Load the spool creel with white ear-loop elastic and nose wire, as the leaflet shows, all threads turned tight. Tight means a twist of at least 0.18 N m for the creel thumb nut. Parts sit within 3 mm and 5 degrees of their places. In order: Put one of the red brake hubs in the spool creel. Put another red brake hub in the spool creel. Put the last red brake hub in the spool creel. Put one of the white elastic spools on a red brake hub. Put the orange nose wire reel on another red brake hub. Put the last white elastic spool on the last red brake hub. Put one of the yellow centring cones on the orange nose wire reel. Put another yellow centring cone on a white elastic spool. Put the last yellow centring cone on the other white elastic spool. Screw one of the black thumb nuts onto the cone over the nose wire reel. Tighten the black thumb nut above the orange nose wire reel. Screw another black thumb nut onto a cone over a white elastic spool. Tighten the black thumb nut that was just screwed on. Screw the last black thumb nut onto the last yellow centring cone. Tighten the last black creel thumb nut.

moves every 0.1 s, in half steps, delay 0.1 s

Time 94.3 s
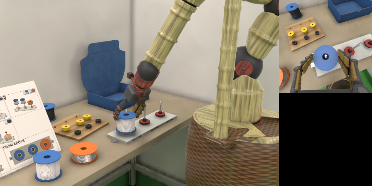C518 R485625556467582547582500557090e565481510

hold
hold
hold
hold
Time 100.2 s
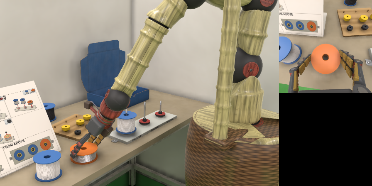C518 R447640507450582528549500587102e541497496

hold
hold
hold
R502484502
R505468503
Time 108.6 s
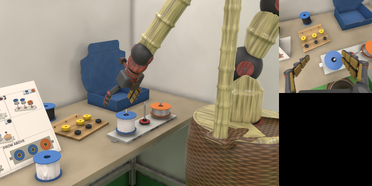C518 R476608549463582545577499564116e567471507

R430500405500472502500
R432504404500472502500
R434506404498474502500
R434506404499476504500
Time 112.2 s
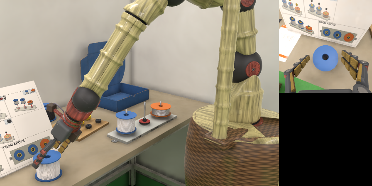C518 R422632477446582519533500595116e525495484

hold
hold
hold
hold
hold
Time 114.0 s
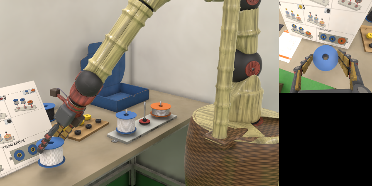C518 R426619482446582521536500593090e532484487

R567456594500518500500
R569462593502520500500
R569464591502520500500
R571464591502520500500
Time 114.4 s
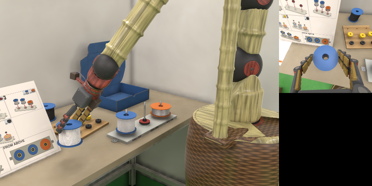C518 R439611501448582526546501589090e544476495

R571462593502520498500
R572462595502522498500
R571464593502522500500
R575466592502524500500
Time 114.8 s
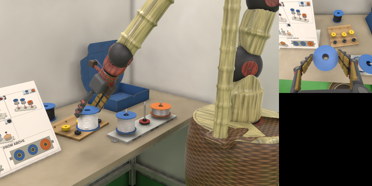C518 R453604520453582532557501582090e556469501

R577466592502526500500
R577468592502526500500
R577472590502526500500
R579478589502528500500
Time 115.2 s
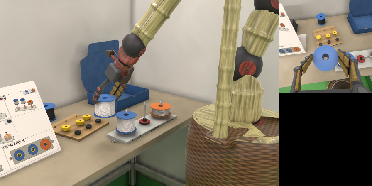C518 R467598538458582540570501572090e567464505

R581482591502530500500e536494506
R583484590502530498500e532498505
R585488588502530498500e526496505
R585490588502530500500
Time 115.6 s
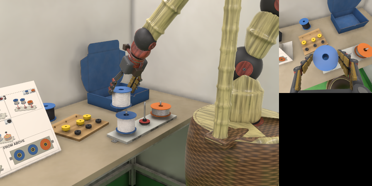C518 R483595557467582547582501557090e576462507

R584494586502530500500
R579494581502528500500
R570494569502526498500
R554502552502520498500
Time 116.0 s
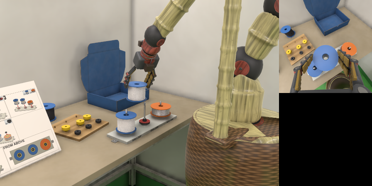C518 R498594574476582552592501540090e580461508

R536508533502514500500
R520512516502508500500
R510508506
R504504501
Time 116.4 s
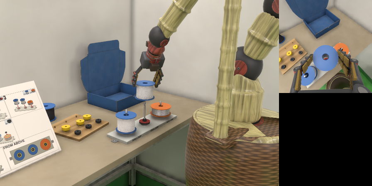C518 R506596582482582555595500530090e580462509

hold
hold
hold
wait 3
R502508500
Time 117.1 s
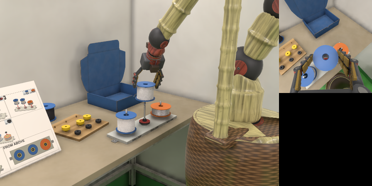C518 R506597583483582555595500530090e579463509

R502520498
R502540498
R502552498
R504560499
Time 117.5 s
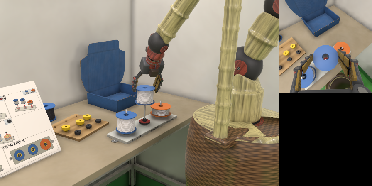C518 R506603582483582555595500530090e577466510

R504562499
R504560499
R504556499
R504544499
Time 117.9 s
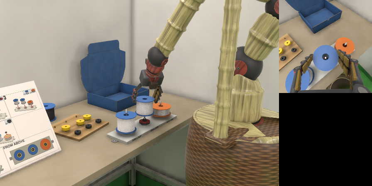C518 R506616582483582555595500530090e572474513

R504530499
R504518499
R504512499
R504510499
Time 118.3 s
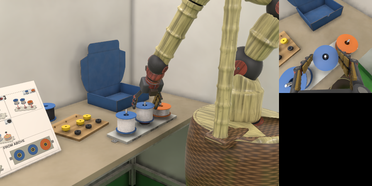C518 R506623582483582555595500530090e570480515

R502510500
hold
R502500500502500500518
hold
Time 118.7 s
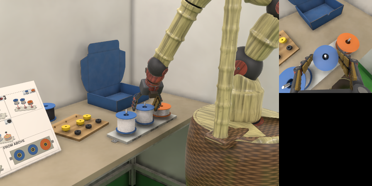C518 R506625582483582555595500530090e569482515

hold
hold
hold
hold
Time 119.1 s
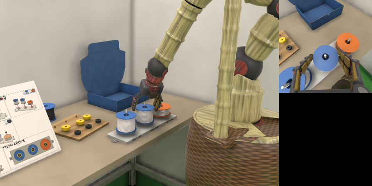C518 R506625582483581555595500530096e569482515

hold
hold
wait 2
R504484499
R502466500
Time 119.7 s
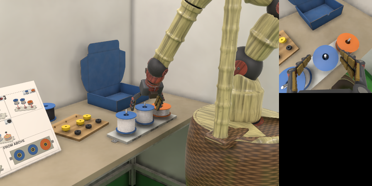C518 R506625582483581555595500530108e569482515

R500440500
R491426498498498500500
R463424492491492498500
R429436485487486495500
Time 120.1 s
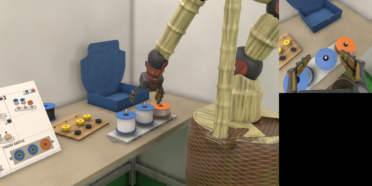C518 R505615582482581555595500531108e572475513

R402464480484480493500
R389494477484478493460
R388512475489480496460
R388520475491480498460
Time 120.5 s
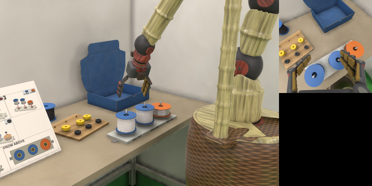C518 R488607578480587545591499542108e560465518

R392522472494480499500
R390522475494482499460e414532519
R390522475491484496460e418538518
R390524475484484493460
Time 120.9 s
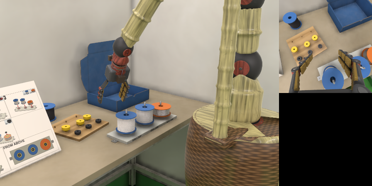C518 R465612573477590538585499553093e542469522

R390524475479484488465
R390524475474486483500
R390524473469486480500
R394524472469486480500
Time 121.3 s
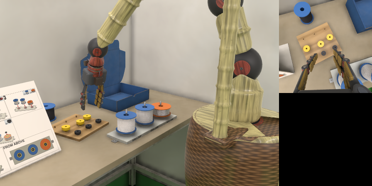C518 R442618568484596524579498561057e523476527

R402522474471488482500
R417522477476490483500
R446524485483494489500
R472528492491496496500
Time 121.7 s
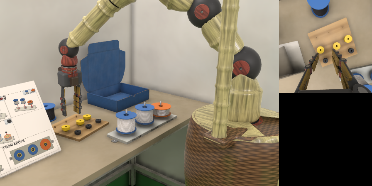C518 R422623563498600505574499567049e506492532

R491520498
R500512498498500500500
R504504499
hold
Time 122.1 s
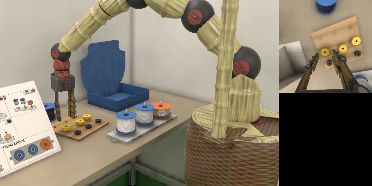C518 R418628561500600500573499569049e501499533

hold
hold
hold
R502496500
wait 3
R504508499
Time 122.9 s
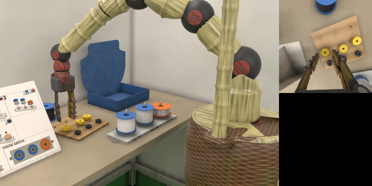C518 R418629561500600500573500569049e501499534

R502520498
R502532498
R500536498
R502532500
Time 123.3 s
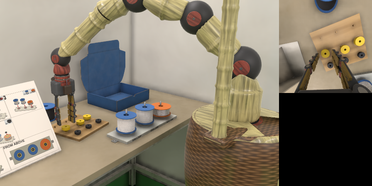C518 R418634561501600500573499569049e499502534

R504524499
R504510499500500502500
R504502499
hold
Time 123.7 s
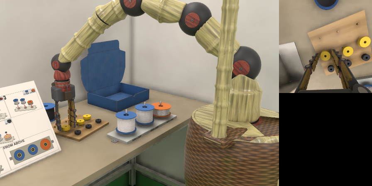C518 R418639561500600500573500569049e498505534

R504496499500500500476
hold
hold
hold
hold
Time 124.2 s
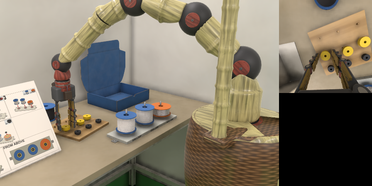C518 R418639561500600500573500569046e498505534

hold
hold
hold
hold
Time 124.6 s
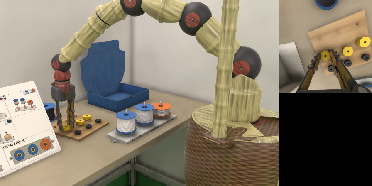C518 R418639561500600500573500569036e498505534

hold
R502482500
R504468501
R518448506500502502500
R537442512503504503500
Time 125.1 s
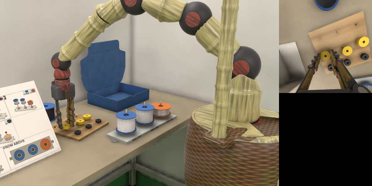C518 R418636561500600500573500569036e499503534

R565444525508508507500
R591460533510510508500
R603468541514512509500
R603468541517514511500
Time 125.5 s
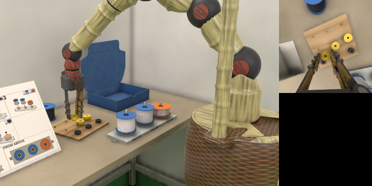C518 R429627566495600505576501565036e509490534

R603468541519516510500
R603468539519516510500
R603468541518516508500
R603468541516516509500
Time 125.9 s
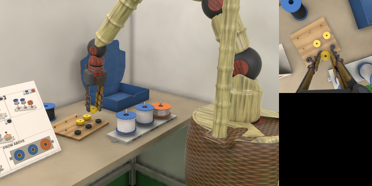C518 R450621574488598517582501557036e525476533

R605468541513518505500
R605468541509520502500
R605470539500520498500
R603472539490520494500
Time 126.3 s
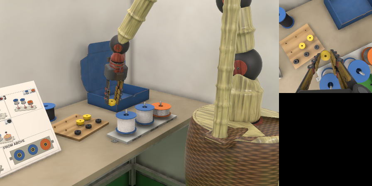C518 R471615583485595527588501547036e540468531

R605476541484522491500
R605480541482522492500
R607488540480524492500
R609492538480524492500
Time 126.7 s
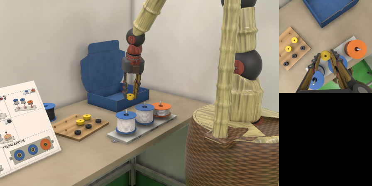C518 R492611591492598520594501533036e550463535

R609496538480526492500
R605500539480526494500
R594502537483524496500
R581504532487520497500
